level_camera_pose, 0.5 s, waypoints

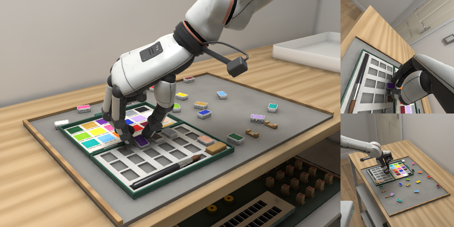R -65 295 579, -13 96 27, -97 -7 -24, 13, tips 21 49 176, 34 84 179, 9 81 177, -15 59 84, -31 58 76. Base. Camera 339, 0 41 91, 100 1 0
R484574395487596527403493476013t500500500i500500500m500500500r500500500l500500500 B500500500

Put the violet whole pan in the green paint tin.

R484574394487596526403493476021t500496500i500504500m500503500l501500500
